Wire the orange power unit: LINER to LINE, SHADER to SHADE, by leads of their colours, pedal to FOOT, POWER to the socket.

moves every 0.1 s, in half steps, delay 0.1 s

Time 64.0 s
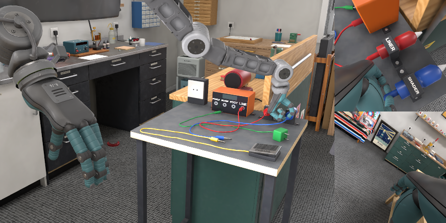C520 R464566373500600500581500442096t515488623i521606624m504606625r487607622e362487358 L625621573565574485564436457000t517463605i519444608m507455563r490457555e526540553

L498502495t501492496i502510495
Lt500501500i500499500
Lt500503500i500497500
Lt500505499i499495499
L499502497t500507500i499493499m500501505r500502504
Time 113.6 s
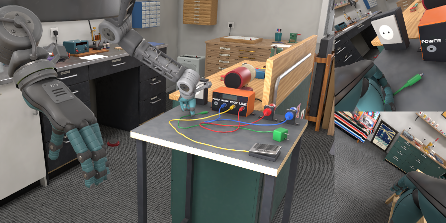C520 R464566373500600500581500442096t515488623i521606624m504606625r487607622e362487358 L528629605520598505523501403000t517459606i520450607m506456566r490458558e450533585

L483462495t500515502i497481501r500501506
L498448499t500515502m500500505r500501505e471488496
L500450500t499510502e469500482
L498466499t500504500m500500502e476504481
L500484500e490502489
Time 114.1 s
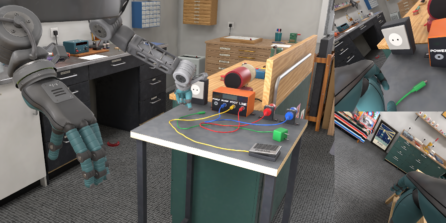C520 R464566373500600500581500442096t515488623i521606624m504606625r487607622e362487358 L525620604519598505523500403014t517473607i517432608m506456573r490460565e442530584

hold
hold
hold
L518506508500496500500t500498499i501502499
L537514514500492500500t500492497i501507497m500500498r500500498
L557522520500488500500t500496499i500503499m500500499r500501500
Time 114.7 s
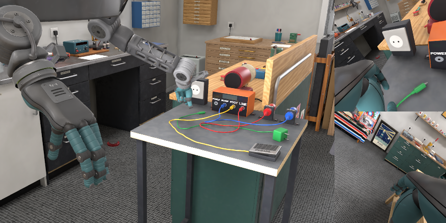C520 R464566373500600500581500442096t515488623i521606624m504606625r487607622e362487358 L526619605519598505524501403016t517475606i517432608m506456574r490460566e442531583

L562528523501486503500t501493498i501507498m500500498r500500498
L551532518502488501500t500503502i499498502m500500501r500500501e564532498
L534532513500492500500e545522496
L512532507r500500502e525514493
L504528502500500500500t500502500m500500501
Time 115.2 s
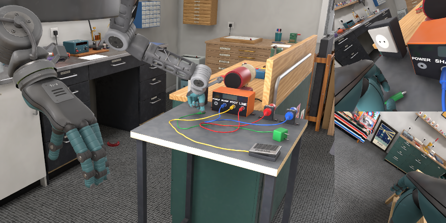C520 R464566373500600500581500442096t515488623i521606624m504606625r487607622e362487358 L539626610518598507534501406010t517471606i517435608m506457573r490460565e457539581

L500518500
hold
L498502499
Lt500495501i500505500
hold
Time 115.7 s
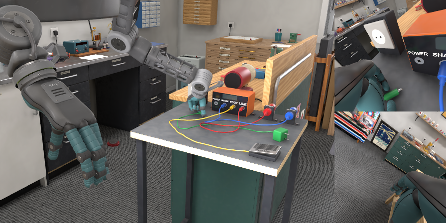C520 R464566373500600500581500442096t515488623i521606624m504606625r487607622e362487358 L539630610518598507534501406012t517472606i517434608m506457574r490460566e459541580

Li501505500
Li500505500
Lt500498500i500505500
Lt500498500i501505500
Lt500497500i501505500
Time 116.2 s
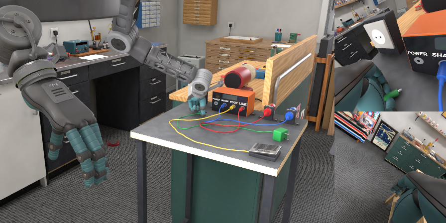C520 R464566373500600500581500442096t515488623i521606624m504606625r487607622e362487358 L539630610518598507534501406003t517467606i518442608m506457574r490460566e459541580

Lt501496498i501505497
Lt502484491i503515490m500500497r500500497
Lt504474482i506523480
Lt504472480i506524479m500500497r500500497
L500492500t504473481i506525480m500500497r500500497
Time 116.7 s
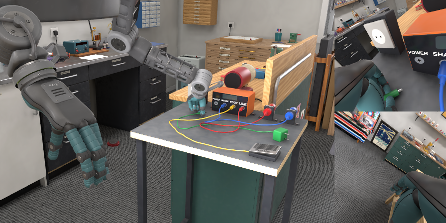C520 R464566373500600500581500442096t515488623i521606624m504606625r487607622e362487358 L539630610518598507534501406000t518465605i519445607m506456572r490460564e459541580

L500482500t503477486i505522484m500500497r500500497
L500474500t502481489i504519487m500500497r500500497
L500472500t501485492i503516490m500500497r500499497
L500470500t502487493i503514491m500500497
L498472499t502487493m500500497r500499497
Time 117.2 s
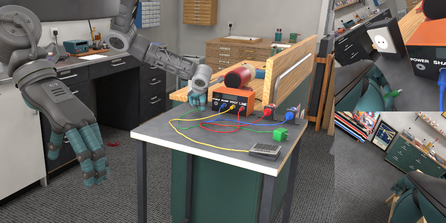C520 R464566373500600500581500442096t515488623i521606624m504606625r487607622e362487358 L539625610518598507534501406000t517464606i519445608m507456567r490459559e457539581

L500482500
Lm500499498r500499498
L500498500
hold
L500498500500498500500
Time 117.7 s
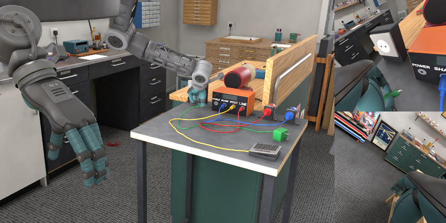C520 R464566373500600500581500442096t515488623i521606624m504606625r487607622e362487358 L539621610518598507534501406000t517465606i519445608m507455564r490458556e455538582

L503488497498492499500e503498503
L508474497495486496500
L512464497493476495500
L514462493490470493500
L516472488488466493500
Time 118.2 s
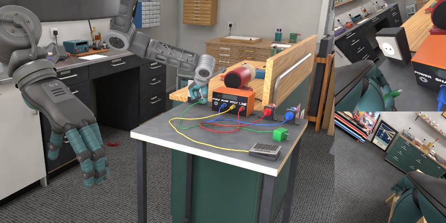C520 R464566373500600500581500442096t515488623i521606624m504606625r487607622e362487358 L541616609520598506546496411000t517465606i519445608m507455563r490458556e456539582

L512484488490466493500
L513494486490466493500
L512498488490466493500e524520480
L512502488490466493500e524520480
L513504490491466492500e525520478
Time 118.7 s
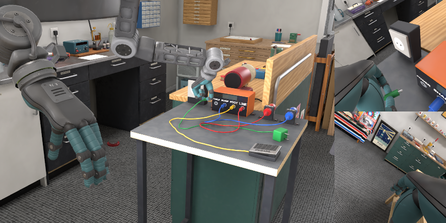C520 R464566373500600500581500442096t515488623i521606624m504606625r487607622e362487358 L544613606525597504568485429000t517465606i519445608m507455563r490458556e461545576

L514518493492468494500
L518530499493474495500
L520538504493480495500
L517538505495484496500
L509524504
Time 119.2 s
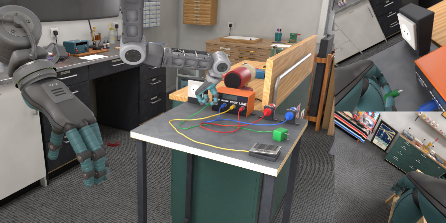C520 R464566373500600500581500442096t515488623i521606624m504606625r487607622e362487358 L548618605529596503583476450000t517465606i519445608m507455563r490458556e469550570

hold
hold
hold
L502502510499500497500
L506504520500500496500
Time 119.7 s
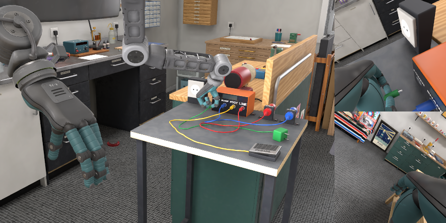C520 R464566373500600500581500442096t515488623i521606624m504606625r487607622e362487358 L550621605530595504585475453000t517465606i519445608m507455563r490458556e471551569

L512502527
L518500530
L517500527
L514498523
L512498518
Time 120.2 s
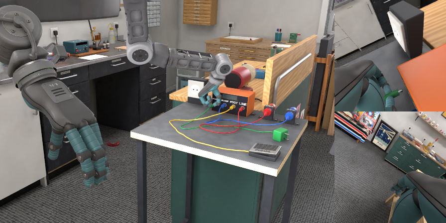C520 R464566373500600500581500442096t515488623i521606624m504606625r487607622e362487358 L553622612532595504584473453000t517465606i519445608m507455563r490458556e475550571

L513496515
L509498508
Lt503483491i504517489m500500499r500499500
Lt504480488i505519486
L505496504t504478486i505521484
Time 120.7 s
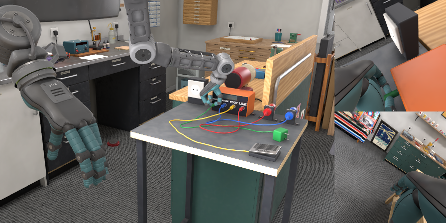C520 R463566373500600500581500442096t515488623i521606624m504606625r487607622e362487358 L554622614532595503585473454000t517464606i519445608m507455563r490457556e478549572

L507496505t505474482i506525480
L509494508t505472479i507526477
L514492513
L516490518e514492513
L518490519i507527476
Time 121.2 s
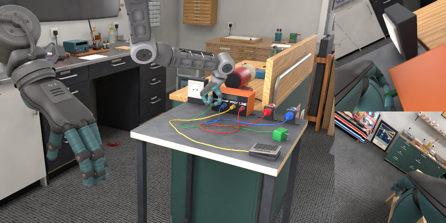C520 R463566373500600499581500442096t515488623i521606624m504606625r487607622e362487358 L555622615531595503585473454000t516463605i519444608m507455563r490457556e478549572

L516492518
L516492514
L516494514
L519494513t507475481
Lt506474480i507528477
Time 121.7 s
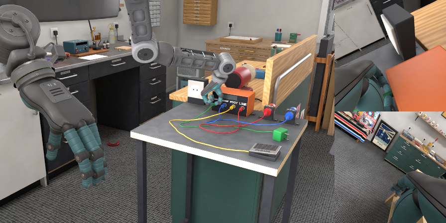C520 R463566372500600499581500442096t515488623i521606624m504606625r487607622e362487358 L556622616531595503585474454000t516462605i519443607m507455563r490457556e480548573

L517494512
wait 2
L510496507
L505498502
L502500496
L497500492
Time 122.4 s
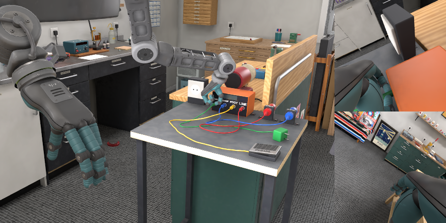C520 R463566373500600500581500442096t515488623i521606624m504606625r487607622e362487358 L556622616532595504585473454000t516462604i518443607m507455563r490457556e480549573

hold
L498502495
hold
hold
Lt502486491i503517490
Lt499500500i500501500
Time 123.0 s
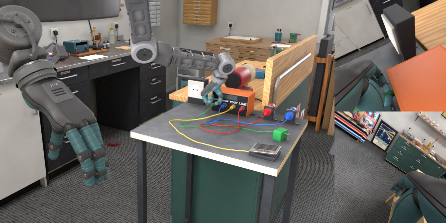C520 R464566373500600500581500442096t515488623i521606624m504606625r487607622e362487358 L556622615532595504584473454000t516462605i519443607m507455563r490457556e479549572

Lt500502500i500498500
Lt500504500i499496500
L498502495t500506500i499495499m500501503r500501502
Lt501506501i499495500m500501506r500502506
Lt501503501i500498500m500500507r500503507
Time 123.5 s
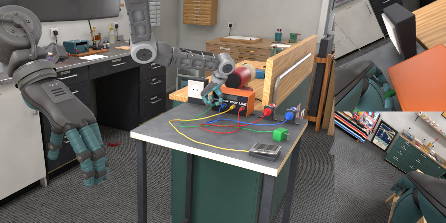C520 R464566373500600500581500442096t515488623i521606624m504606625r487607622e362487358 L556622615532595504584473454003t516466605i518439608m507455563r490457556e478549572

Lm500500506r500502506
Li500501500m500500505r500501504
Lm500500504r500500503
hold
hold
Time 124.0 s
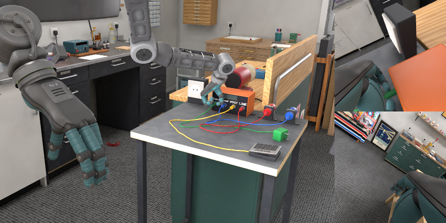C520 R464566373500600500581500442096t515488623i521606624m504606625r487607622e362487358 L555622615532595504584473453008t517470606i518436608m507456573r490460565e478549572

L495488498
L489474495
L483462488
L478454480
L475446472e462496503
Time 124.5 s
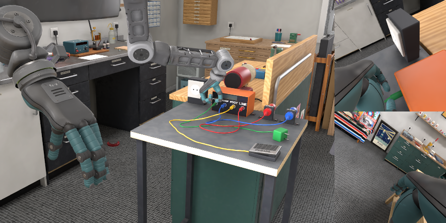C520 R464566373500600500581500442096t515488623i521606624m504606625r487607622e362487358 L553617613532595504584473453008t517470606i518436608m507456574r490460566e475549572

L476444465t500505500i499495500e463496504
L479454469
L484468476
L492484488
L499494497
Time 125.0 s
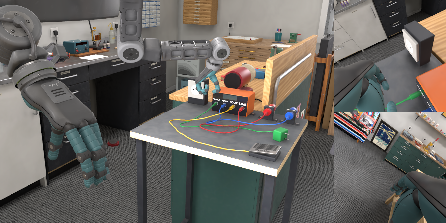C520 R464566373500600500581500442096t515488623i521606624m504606625r487607622e362487358 L548605606532595504584473453015t517474606i517432608m507456574r490460566e466549572

hold
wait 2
Lt500502505i500496506m499500505
Lt500512514i500485515m498495523
Lt500525517i503472516m498477542
Lt500531511i505471508m501446542
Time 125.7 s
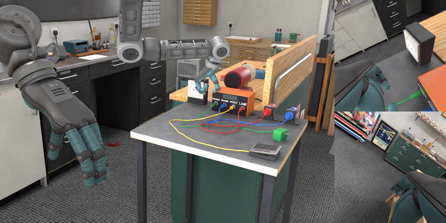C520 R464566373500600500581500442096t515488623i521606624m504606625r487607622e362487358 L548604605532595504584473453023t517479613i517424617m505457583r490460566e466549572

Lt499523503i503486502m502448526
Lt498512499i504493499m501463507
Lt498505499m500484500
Lm500493499
L501500498t499494501i500506501m500505499
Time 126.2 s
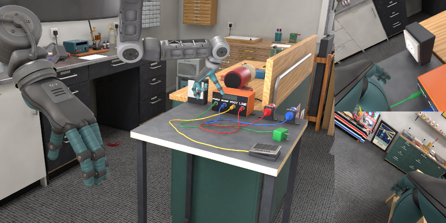C520 R464566373500600500581500442096t515488623i521606624m504606625r487607622e362487358 L548604605532595504584473453096t516511623i523395625m506398626r490460566e466549572

L506502492501508498500t500485501i500512501m500511500
L514504482503516499500t500486501i500513500m500512500
L523504473505526498500t500495501i500501500m500503500
L530504467506532496500t501476499i499511501m500513499r500500498
L531506465506536496500t500494500i500504500m500503500r500499500
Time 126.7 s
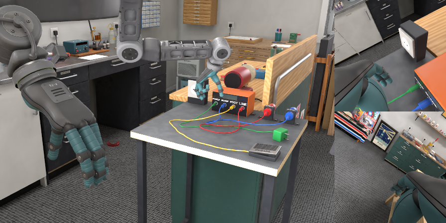C520 R464566373500600500581500442096t515488623i521606624m504606625r487607622e362487358 L551604602533594502579474444076t515498625i524407625m506406625r490460566e466548572

L531508464506536496500t501476497i499514500m500512499r500500498e501490513
L534506462506536496500t499511499i501498499m500498500r500500501e502488516
L533506464506536496500
L533508464506536496500
L534508462506536496500
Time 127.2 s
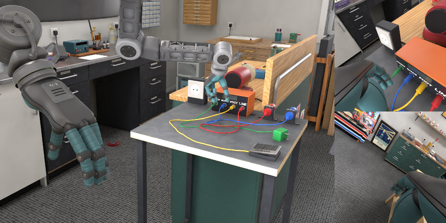C520 R464566373500600500581500442096t515488623i521606624m504606625r487607622e362487358 L559606592536593496555476420062t515490624i524413625m506412625r490460565e466546576

L534506462507536494500i500499500
L533506464507536494500e508488517
L531506464506536496500
L533506464506538496500
L533506464506536496500
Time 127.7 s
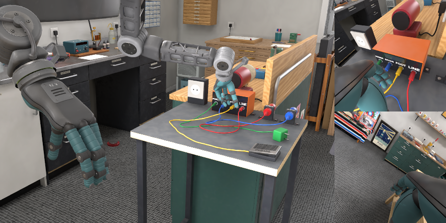C520 R464566373500600500581500442096t515488623i521606624m504606625r487607622e362487358 L568608583537592491528479406070t515496624i524411625m506411625r490460566e469544579

L532506466506536496500
L533504464506536496500
L533500464506536496500e521486518
L533500464506536496500e522486519
L533500464506536496500e521486516
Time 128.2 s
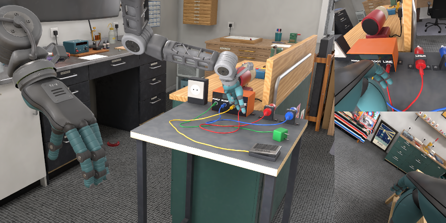C520 R464566373500600500581500442096t515488623i521606624m504606625r487607622e362487358 L578609573535592484491486401070t515496624i524411625m506411625r490460566e473542582

L533500464506536496500e522488514
L533498464506536496500e525486513
L535498465506536496500e525486513
L534498462504536495500e527486512
L534498462504536495500
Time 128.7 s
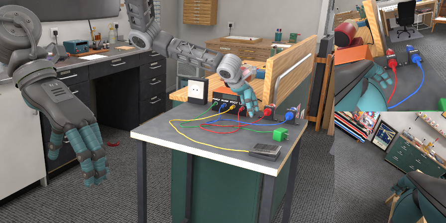C520 R464566373500600500581500442096t515488623i521606624m504606625r487607622e362487358 L587609563532592478459492409070t515496624i524411625m506411625r490460566e480538586

L533498464506536496500
L535498465507536494500
L532498468506534496500
L525500474505526498500
L519498482503518497500e524486506
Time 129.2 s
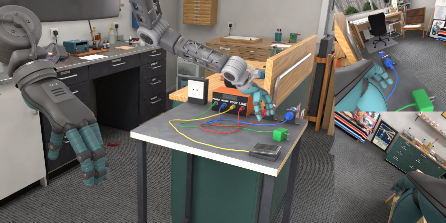C520 R464566373500600500581500442096t515488623i521606624m504606625r487607622e362487358 L595609553527593474432499427070t515496624i524411625m506411625r490460566e488535588

L508500491501510498500e513490506
hold
hold
hold
L516506483500502500500
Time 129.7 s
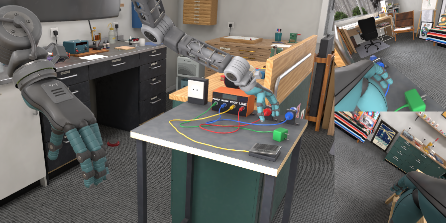C520 R464566373500600500581500442096t515488623i521606624m504606625r487607622e362487358 L598608551526593473425501433070t515496624i524411625m506411625r490460566e491533589

L532514466
L542524455500502500500
L537534460500502500500
L525542474
L511544490e513516475
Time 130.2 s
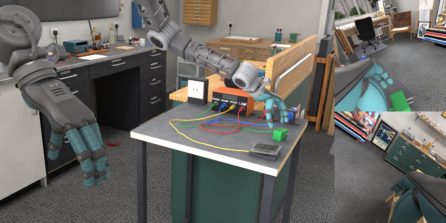C520 R464566373500600500581500442096t515488623i521606624m504606625r487607622e362487358 L605613543525593472424501435070t515496624i524411625m506411625r490460566e498539581

L501542498
L500536500
L500522500
hold
hold
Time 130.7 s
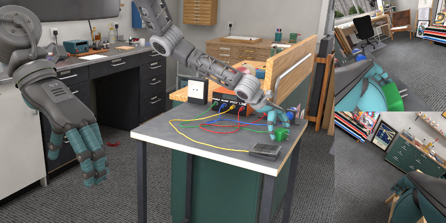C520 R464566373500600500581500442096t515488623i521606624m504606625r487607622e362487358 L607623542525593472424501435070t515496624i524411625m506411625r490460566e500543575

Lt500494500i500505500m500505500
L500502500500502500500
Lt500494500i500505500m500505500
L500500500t500495500i500505500m500505500
Lt500495500i500505500m500505500
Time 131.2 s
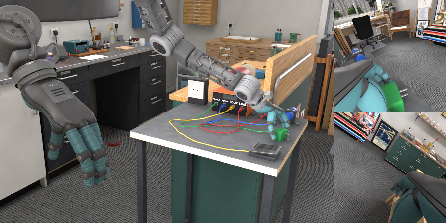C520 R464566373500600500581500442096t515488623i521606624m504606625r487607622e362487358 L607623542525593472424501435059t515490624i524416625m506416625r490460566e500543575

Lt500496500i500505500m500505500
Lt500496500i500505500m500505500
Lt500496500i500505500m500505500
Lt500501500i499500500m500501500
Lt501487499i499505500m500505499r500500499
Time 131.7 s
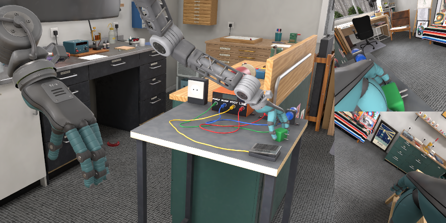C520 R464566373500600500581500442096t515488623i521606624m504606625r487607622e362487358 L607623542525593472424501435048t515485624i524423625m506423625r490460566e500542575

Lt502473494i499512498m500511497r500500497
Lt503463489i499518496m500517495
L500496500r500500497
L500480500t503464489i498521495m499520494r500500497
L500460500
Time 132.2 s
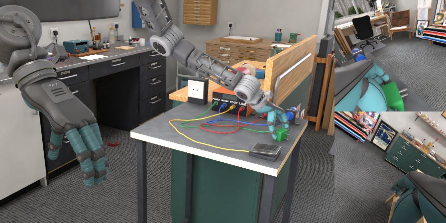C520 R464566373500600500581500442096t515488623i521606624m504606625r487607622e362487358 L606623542525593472424501435044t515482624i524423625m507423625r490460563e500542576

L500452500r500500497
L500456500
L500474500t504463488m499519494r500499497
hold
L500498500
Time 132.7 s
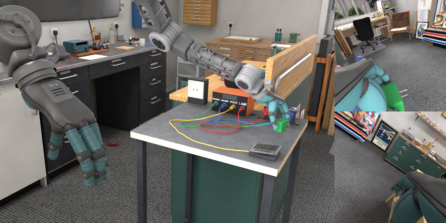C520 R464566373500600500581500442096t515488623i521606624m504606625r487607622e362487358 L606613542525593472424501435044t514483624i524424625m506424625r490459558e499539580

Li498520496r500499499
L499498502498498499500
L491492511494494499500
L480486526487490499500
L467480540480484500500e459480534
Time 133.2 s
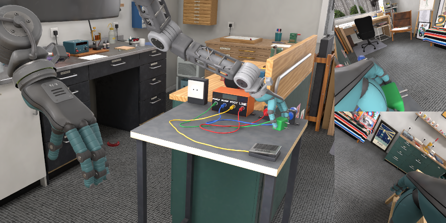C520 R464566373500600500581500442096t515488623i521606624m504606625r487607622e362487358 L605612543526592470426499433044t514483624i524424626m506424625r490458556e498539581

L459474550474480500500e446478538
L457472553470478498500e436478535
L454472556470476498500e432480531
L454472556470476498500e431480527
L454472554472476499500e431480522
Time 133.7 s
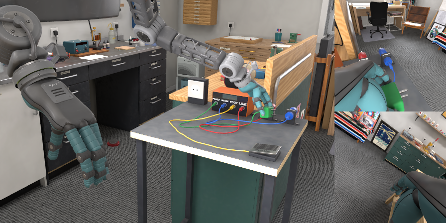C520 R464566373500600500581500442096t515488623i521606624m504606625r487607622e362487358 L594605556535582454439483422044t514483624i524424626m506424625r490458556e483534590

L455476552472476499500
L457482553470476498500
L458490551470478498500
L456498551470478498500
L457502549470476498500e452480505
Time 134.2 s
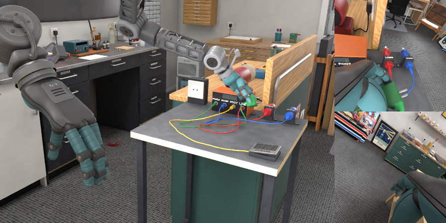C520 R464566373500600500581500442096t515488623i521606624m504606625r487607622e362487358 L583599570547567443456462419044t514483624i524424626m506424625r490458556e466529593

L457504549470476498500e456478505
L459502548472476499500e452490494
L459502548472478499500e449504482
L458504547470478498500e450508476
L457504549470476498500e453508473
